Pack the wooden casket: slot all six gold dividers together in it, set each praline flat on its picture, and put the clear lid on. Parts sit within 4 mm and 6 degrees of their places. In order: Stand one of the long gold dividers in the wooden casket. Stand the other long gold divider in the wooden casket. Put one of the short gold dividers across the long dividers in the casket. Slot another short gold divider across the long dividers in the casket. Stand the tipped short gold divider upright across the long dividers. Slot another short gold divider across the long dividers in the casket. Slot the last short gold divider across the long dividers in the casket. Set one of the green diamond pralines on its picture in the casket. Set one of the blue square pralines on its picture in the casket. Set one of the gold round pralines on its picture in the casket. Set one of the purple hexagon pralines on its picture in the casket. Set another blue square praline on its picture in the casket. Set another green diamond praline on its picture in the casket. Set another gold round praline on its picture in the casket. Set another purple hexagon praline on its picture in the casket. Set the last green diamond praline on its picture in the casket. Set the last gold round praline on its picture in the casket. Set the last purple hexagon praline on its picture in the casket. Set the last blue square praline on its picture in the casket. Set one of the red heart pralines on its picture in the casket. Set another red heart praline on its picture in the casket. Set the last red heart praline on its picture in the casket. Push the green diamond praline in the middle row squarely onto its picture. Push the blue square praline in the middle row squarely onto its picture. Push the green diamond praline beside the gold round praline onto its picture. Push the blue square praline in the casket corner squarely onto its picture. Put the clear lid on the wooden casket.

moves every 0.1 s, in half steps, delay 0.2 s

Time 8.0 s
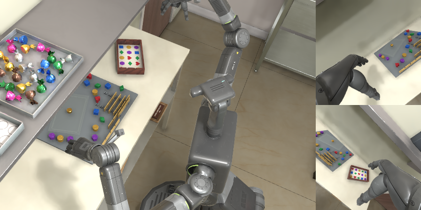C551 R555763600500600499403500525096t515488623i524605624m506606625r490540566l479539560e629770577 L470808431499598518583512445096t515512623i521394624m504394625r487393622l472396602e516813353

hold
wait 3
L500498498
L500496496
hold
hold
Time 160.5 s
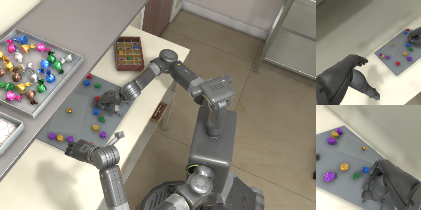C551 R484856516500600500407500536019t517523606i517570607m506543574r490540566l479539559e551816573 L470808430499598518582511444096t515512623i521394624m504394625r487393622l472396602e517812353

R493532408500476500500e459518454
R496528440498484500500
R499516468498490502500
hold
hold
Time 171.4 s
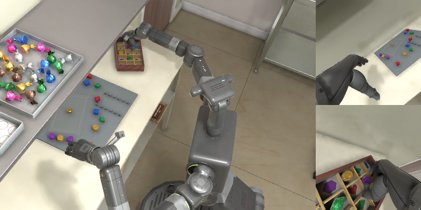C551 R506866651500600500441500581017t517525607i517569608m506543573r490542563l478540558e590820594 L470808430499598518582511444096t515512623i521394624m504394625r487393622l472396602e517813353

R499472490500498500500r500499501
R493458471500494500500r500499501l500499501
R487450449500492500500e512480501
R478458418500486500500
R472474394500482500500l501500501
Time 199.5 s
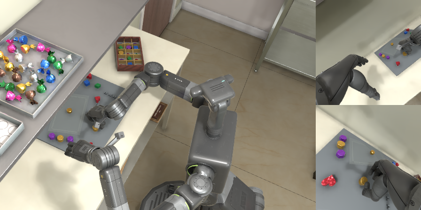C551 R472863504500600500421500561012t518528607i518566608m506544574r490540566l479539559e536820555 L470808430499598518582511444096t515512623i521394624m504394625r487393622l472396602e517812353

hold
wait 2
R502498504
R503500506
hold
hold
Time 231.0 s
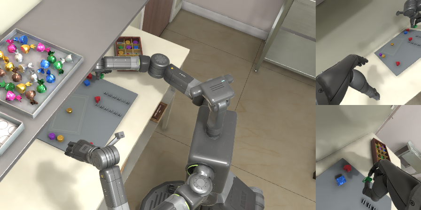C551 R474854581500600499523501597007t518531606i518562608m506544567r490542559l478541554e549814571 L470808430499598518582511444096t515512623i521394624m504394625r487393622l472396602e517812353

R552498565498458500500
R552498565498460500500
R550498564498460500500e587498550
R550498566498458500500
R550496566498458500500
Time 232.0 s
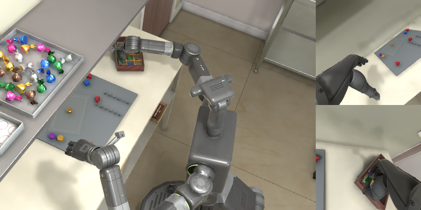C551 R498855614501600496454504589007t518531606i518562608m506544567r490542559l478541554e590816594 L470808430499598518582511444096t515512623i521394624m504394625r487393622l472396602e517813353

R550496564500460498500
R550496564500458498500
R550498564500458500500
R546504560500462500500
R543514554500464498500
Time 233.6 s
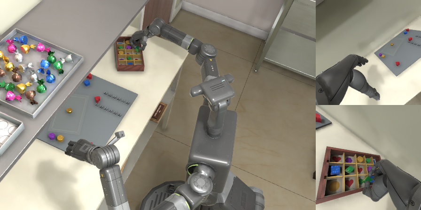C551 R519859641506600497412506547007t518531606i518562608m506544567r490542559l478541554e607818596 L470808430499598518582511444096t515512623i521394624m504394625r487393622l472396602e517813353

hold
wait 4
R502506500
R502516502
R502522502498500498500e500498498
R502522500
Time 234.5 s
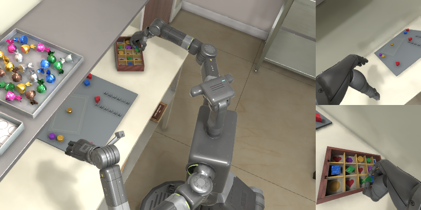C551 R519861641506600497412506547007t518531606i518562608m506544567r490542559l478541554e607818596 L470808430499598518582511444096t515512623i521394624m504394625r487393622l472396602e517813353

R500514498500500500500
R502510496
R502502496
hold
hold
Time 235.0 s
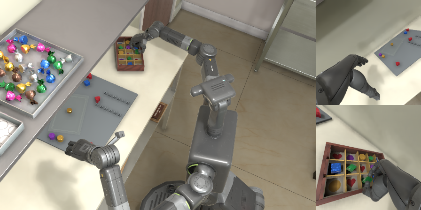C551 R519865641506600496412507547007t518531606i518562608m506544567r490542559l478541554e607818596 L470808430499598518582511444096t515512623i521394624m504394625r487393622l472396602e517812353

Rt499501499
Rt499500500i500499500
Rt500499500i500501500
Ri500502500
Rt501497500i500503500
Rt500498500i499504500m500500503r500500502l500500502
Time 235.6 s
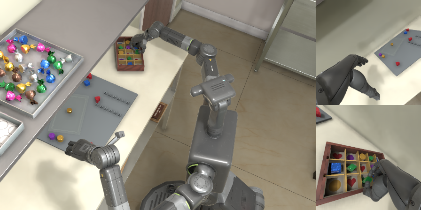C551 R519865641506600496412507547008t517530606i518562608m506544567r490542559l478541554e607818596 L470808430499598518582511444096t515512623i521394624m504394625r487393622l472396602e517812353

Rm500500505r500500503
Rm500500506r500501503l501498503
Rr500500502l501498503
Rm500500503r500500502
Rl500500502
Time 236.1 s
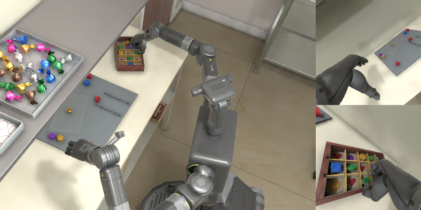C551 R519865641506600496412507547012t517528606i517566608m506543573r490542563l479539557e607818596 L470808430499598518582511444096t515512623i521394624m504394625r487393622l472396602e517812353

R500494498r500500502l500500502
R500492498
R499482494r500499501
R497472486
R484458463500496500500r500499501
R470452441500492502500
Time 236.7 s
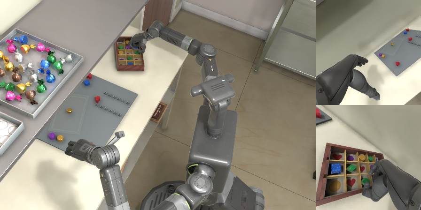C551 R518862640506600496412507547012t517528606i517566608m507543574r490541565l479539559e607818596 L470808430499598518582511444096t515512623i521394624m504394625r487393622l472396602e517812353

R451460410500486502500
R442478391502484502500
R434492378500482500500
R434496374500482500500e462494498
R434496372500482502500
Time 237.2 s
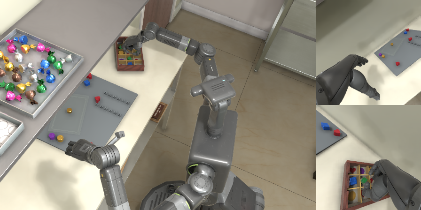C551 R507856619506600498408506538012t517528606i517566608m507543574r490541566l479539559e603817596 L470808430499598518582511444096t515512623i521394624m504394625r487393622l472396602e517812353

R434496374500482502500
R434496372500482502500
R434498374500482502500
R432496372500482502500
R434498374498482502500e419498475
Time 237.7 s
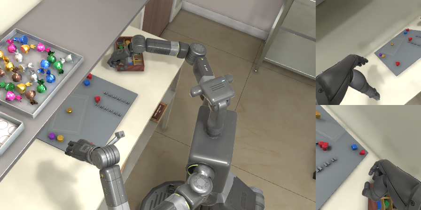C551 R490856588505600499403505523012t517528606i517566608m507543574r490541566l479539559e589817594 L470808430499598518582511444096t515512623i521394624m504394625r487393622l472396602e517813353

R434498372500482502500e417496470
R434498376500482502500e416496464
R434496374500482502500e412498456
R434496376500482502500e413498450
R434498374500482502500e412500442
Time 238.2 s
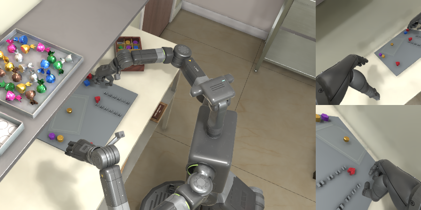C551 R473856557504600500400504508012t517528606i517566608m506543574r490541566l479539559e568816586 L470808430499598518582511444096t515512623i521394624m504394625r487393622l472396602e517812353

R434498376500482504500e416500436
R434496376498482504500e417498427
R434496376498482502500
R434498376498482502500
R434498376500482502500
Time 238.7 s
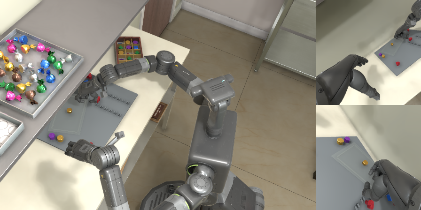C551 R456856526502600500400502492012t517528606i517566608m507543574r490541566l479539559e546816569 L470808430499598518582511444096t515512623i521394624m504394625r487393622l472396602e517812353

R436500377500482504500
R436502377500482504500e439498383
R442516391500484504500e451502384
R449526404500488504500
R466530433498492502500
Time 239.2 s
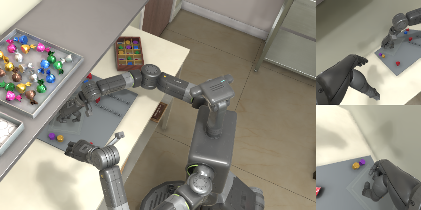C551 R439857496501600500403501477012t517528606i517566608m506543574r490541566l479539559e530816542 L470808430499598518582511444096t515512623i521394624m504394625r487393622l472396602e517812353

R480524460498494502500
R491512485
hold
hold
hold
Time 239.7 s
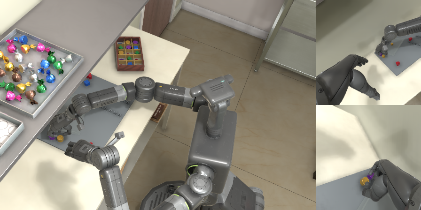C551 R434862485500600500404500472012t517528606i517566608m506543574r490541566l479539559e527819529 L470808430499598518582511444096t515512623i521394624m504394625r487393622l472396602e517812353

hold
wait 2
R503498506
hold
hold
R504498502
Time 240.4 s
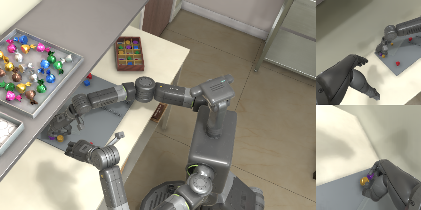C551 R434862486500600500404500473012t517528606i517566608m506543574r490541566l479539559e527819529 L470808430499598518582511444096t515512623i521394624m504394625r487393622l472396602e517812353

hold
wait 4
R502500502500502500500t499494501i499505500
R500502502500504500500
R498508502500504500500t500495500
R500514502500504502500i500501500
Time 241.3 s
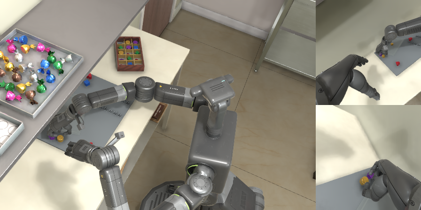C551 R433863486500600500403500474019t517523607i517571608m506543574r490541566l479539559e527819529 L470808430499598518582511444096t515512623i521394624m504394625r487393622l472396602e517812353

R502520502
R502522504
R502518502
R502514502
R502506500500500500500
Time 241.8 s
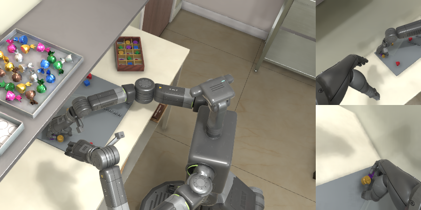C551 R433868487500600500403500476020t517522606i517571608m506543574r490541566l479539559e527822529 L470808430499598518582511444096t515512623i521394624m504394625r487393622l472396602e517812353

hold
hold
R504496502
hold
hold
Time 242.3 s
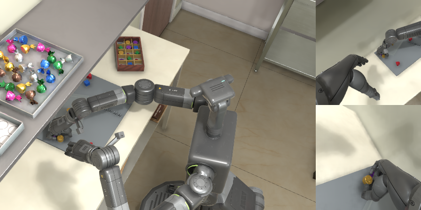C551 R433869486500600500403500476020t517522606i517571608m506543574r490541566l479539559e527822529 L470808430499598518582511444096t515512623i521394624m504394625r487393622l472396602e517812353

Rt500505500i500495500
hold
Ri501495500
Ri501495500
Rt500498499i500499499
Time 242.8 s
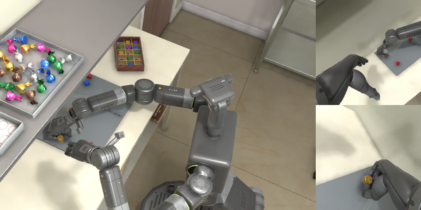C551 R433869486500600500403500476014t517526607i517567608m506543574r490541566l479539559e527822529 L470808430499598518582511444096t515512623i521394624m504394625r487393622l472396602e517812353

Rt500500499i500497498m500500498r500500498l500500498
Rm500500497r500500497
Rt500503499i500497499m500500497l501500497
Rm500500497r500500497
Rm500500497r500500497l501501498
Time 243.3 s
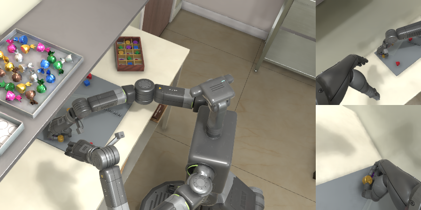C551 R433869486500600500403500476014t517526606i517565607m507543571r490540563l479539557e527822529 L470808430499598518582511444096t515512623i521394624m504394625r487393622l472396602e517812353

R502490502m500500497l500501498
R502478502m500500497r499501498
R504456504i501496499l500501498
R507436505m500501499
R514430517
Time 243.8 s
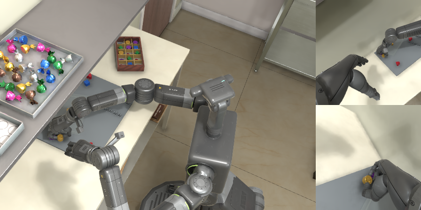C551 R433864487500600500403500476013t517526606i518565608m507544567r490541560l479541554e527820529 L470808430499598518582511444096t515512623i521394624m504394625r487393622l472396602e517812353

R525440534500502498500e510466541
R542462558
R554480579502502498500
R563494595502502496500
R567498598
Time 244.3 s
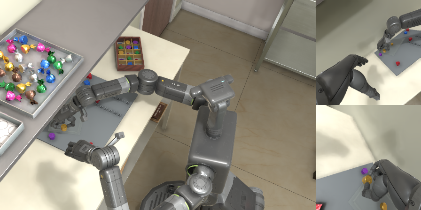C551 R440854496500600501403500477013t517526606i518565608m507544567r490541560l479541554e531814543 L470808430499598518582511444096t515512623i521394624m504394625r487393622l472396602e517812353

R568498600500502496500e555504597
R567498598500502496500e561500591
R568498600500502496500
R570498600500502496500
R568498600502504496500
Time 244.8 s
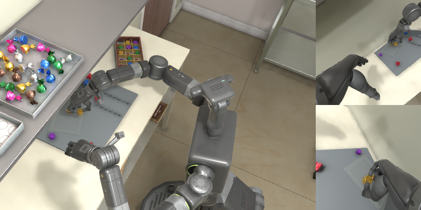C551 R456854520503600501402503479013t517526606i518565608m507544567r490541560l479541554e545815567 L470808430499598518582511444096t515512623i521394624m504394625r487393622l472396602e517812353

R567498598
R567498598502502496500e576500559
R567498598500502496500e575498553
R568496600500502496500e575498547
R567498598500502496500e576502541
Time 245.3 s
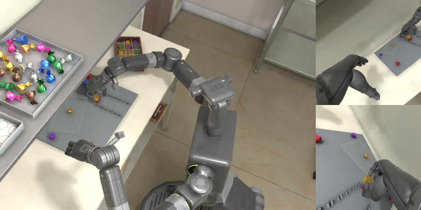C551 R473854545505600501402506481013t517526606i518565608m507544567r490541560l479541554e564816583 L470808430499598518582511444096t515512623i521394624m504394625r487393622l472396602e517812353

R567498598502502496500
R567498596502504496500
R567500598
R565498598500502496500
R565496598500502496500
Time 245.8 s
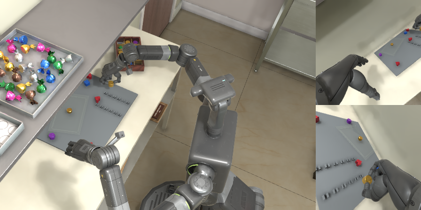C551 R489854569508600502402508483013t517526606i518565608m507544567r490541560l479541554e583817592 L470808430499598518582511444096t515512623i521394624m504394625r487393622l472396602e517812353

R567498598
R567498598502504498500
R567498596502504496500
R567498596
R567498598500502496500
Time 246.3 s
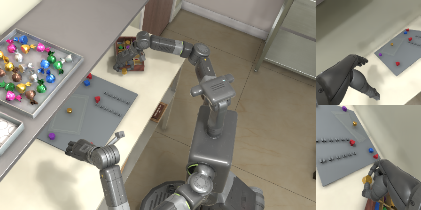C551 R505854594511599502402511486013t517526606i518565608m507544567r490541560l479541554e599818596 L470808430499598518582511444096t515512623i521394624m504394625r487393622l472396602e517812353

R563504595502502496500
R558514583
R546522564502502498500
R532522543
R518514522
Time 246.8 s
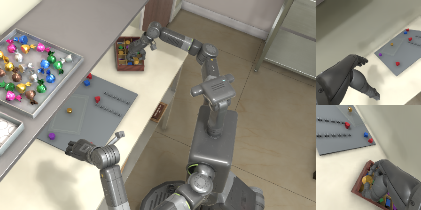C551 R520857615513599502402513487013t517526606i518565608m507544567r490541560l479541554e609818596 L470808430499598518582511444096t515512623i521394624m504394625r487393622l472396602e517812353

R507506507
hold
hold
R502496498
hold
hold
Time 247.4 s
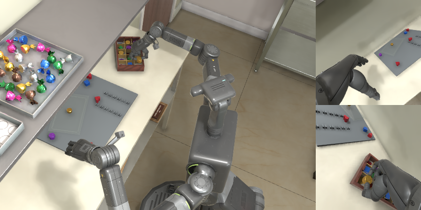C551 R522859619514599502402514488013t517526606i518565608m507544567r490541560l479541554e610818596 L470808430499598518582511444096t515512623i521394624m504394625r487393622l472396602e517812353

R502496496
R501496494
hold
R502496496
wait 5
R500506500500502500500
R498516500
R498524500500502500500
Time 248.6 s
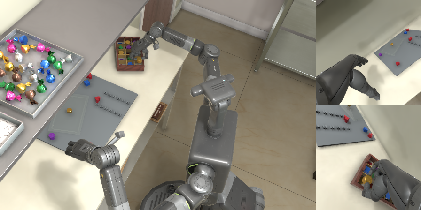C551 R522859618514599502402514488013t517526606i518565608m507544567r490541560l479541554e610818596 L470808430499598518582511444096t515512623i521394624m504394625r487393622l472396602e517812353

R500522498500502500500
R500516498
R502508498t500501500i500496498m500500499r500501499
hold
R502498498
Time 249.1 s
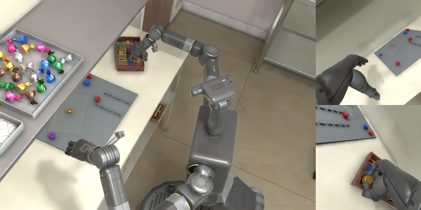C551 R521864619514599502402514489013t517526606i518565608m507544567r490541560l479541554e610819596 L470808430499598518582511444096t515512623i521394624m504394625r487393622l472396602e517812353

hold
hold
Rt500501499i500498499
Rt500500499i500500501
Rt500499500i500501500
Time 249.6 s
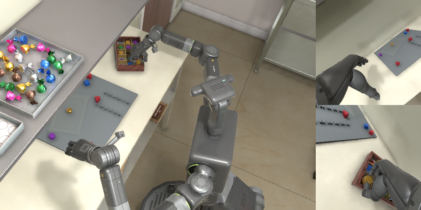C551 R521865619514599502402514489014t517526607i518565607m507544566r490542559l479541554e610819596 L470808430499598518582511444096t515512623i521394624m504394625r487393622l472396602e517812353

Rt500498500i500502500
Rt500497500i500503499
Ri499504500m500499504r500499503l500499502
Rt499499500m500499505r500499505l500498503
Rm500500506
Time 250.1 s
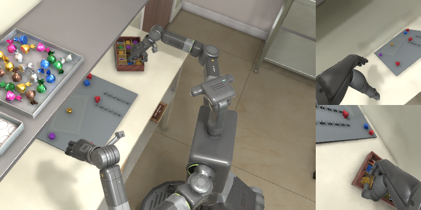C551 R521865619514599502402514489018t518523607i517568607m507544567r490542559l479541554e610819596 L470808430499598518582511444096t515512623i521394624m504394625r487393622l472396602e517812353

Ri500501500m500500504r500499503l501499503
Rm500500503r500500502
Rr500500502
R502494498r500500502l500500502
R502488498m500500501
R502476498498500504500
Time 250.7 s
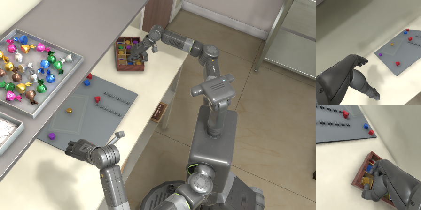C551 R521865619514599502402514489019t517523607i517570608m507543574r490541566l479539558e610819596 L470808430499598518582511444096t515512623i521394624m504394625r487393622l472396602e517812353

R502458498499500508500
R506438499498500516500
R506434499498500518500
R506444499500500516500
R502466498499500510500
